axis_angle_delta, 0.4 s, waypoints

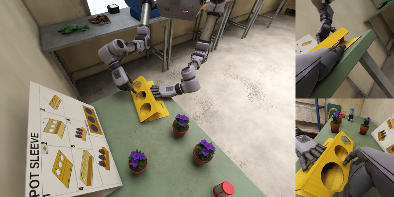R 602 -56 899, -29 30 -91, 77 63 -4, 48, tips 15 4 123, 24 90 124, 5 43 74, -11 40 66, -27 37 59. L 545 82 806, 19 -39 -90, -37 82 -43, 30, tips 57 -104 74, 30 -143 97, 5 -153 102, -20 -145 98, -44 -122 85. Base. Camera 1053 299 1445, -57 -33 -75, -45 89 -4

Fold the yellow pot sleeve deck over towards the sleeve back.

right position: 1.1 -1.1 0.5; rotation: 0.62 0.79 -0.03 0.6; gripper: 4.7; thumb: 0.3 0.1 0.0; index: 0.0 -0.1 0.1; middle: 0.0 0.0 0.0; ring: 0.0 0.0 0.0; little: 0.0 0.0 0.0
left position: -0.3 0.1 -1.1; rotation: 0.82 0.53 0.20 3.7; gripper: 1.5; thumb: -0.2 -0.1 0.0; index: -0.1 0.8 0.9; middle: 0.0 0.9 0.8; ring: 0.1 0.4 0.4; little: -0.1 -0.1 -0.1
base: 0.0 0.0 0.0
